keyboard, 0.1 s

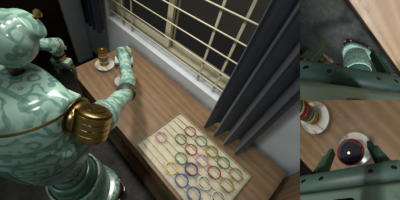R -133 832 940, -8 88 47, 100 5 8, 83. L -471 814 833, 0 100 1, 97 0 -26, 110. Base. Camera 980, 4 78 62, 100 -5 0

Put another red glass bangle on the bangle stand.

R> x19
